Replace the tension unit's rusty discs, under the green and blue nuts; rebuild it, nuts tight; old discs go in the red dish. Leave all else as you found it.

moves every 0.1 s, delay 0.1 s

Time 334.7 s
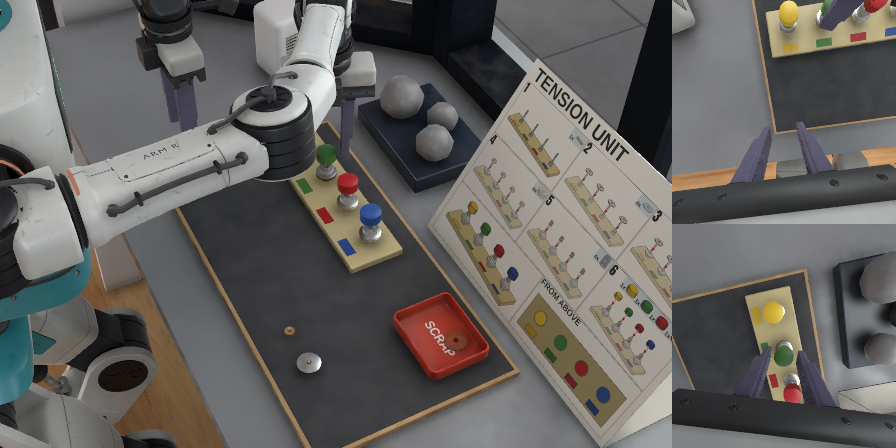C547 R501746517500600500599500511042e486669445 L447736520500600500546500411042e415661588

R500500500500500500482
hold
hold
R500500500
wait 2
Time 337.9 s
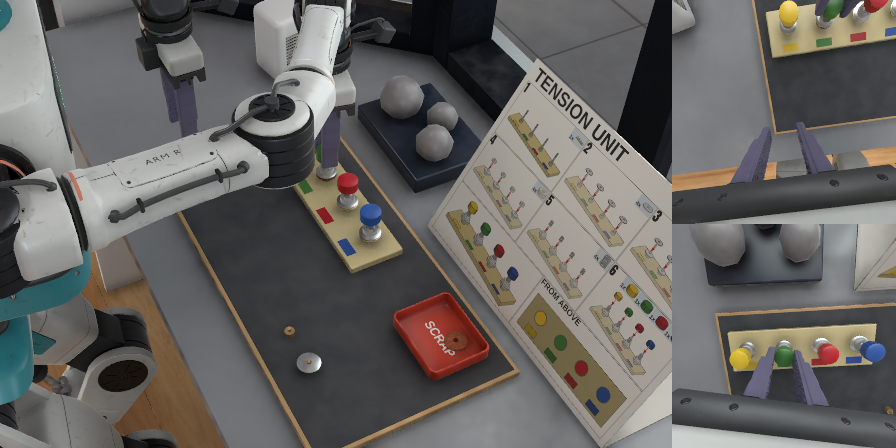C547 R500746517500600500548500412028e486672444 L447736520500600500546500411042e415661588

R501500500501466500500
R501500500500491500500
R501500500500522500500
R500500500500547500500
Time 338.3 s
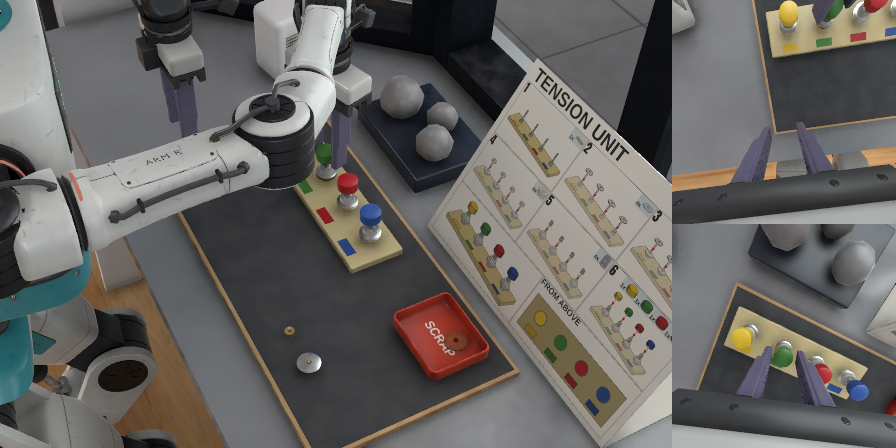C547 R501746517500600500560500420061e487672444 L447736520500600500546500411042e415661588

R499500500500556500500
R499500501500558500500
R500500500500558501500
R500500500500558501500
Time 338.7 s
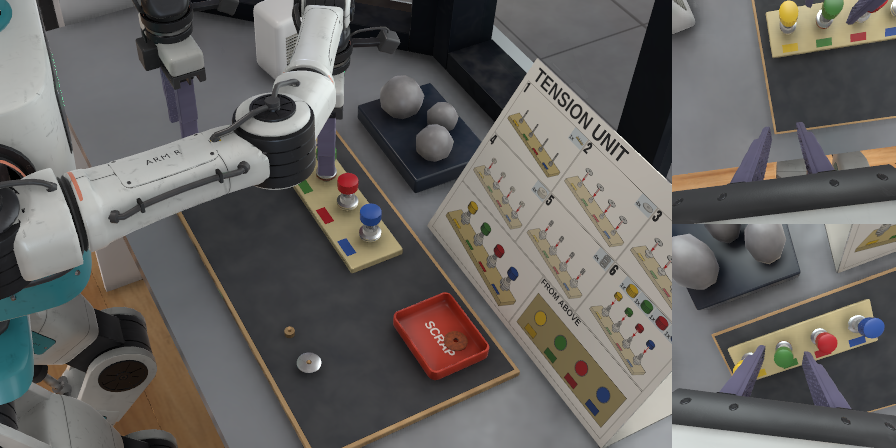C547 R501746517500600500477500403061e487671444 L447736520500600500546500411042e415661588

R500500500500558500500
R499500500499558500500
R500500500500558501500
R500500500500558500500
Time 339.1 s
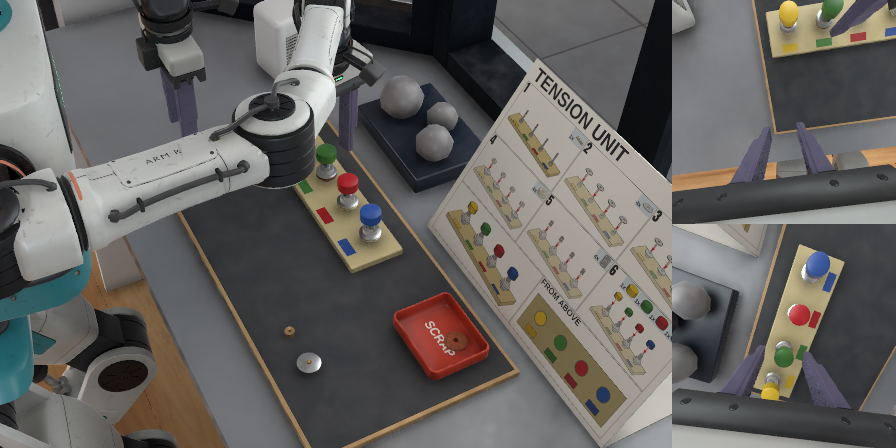C547 R501746517500600500409500458061e487671444 L447736520500600500546500411042e415661588

R500500500500558500500
R500500501500558500500
R500500500500558500500
R500500500500558501500
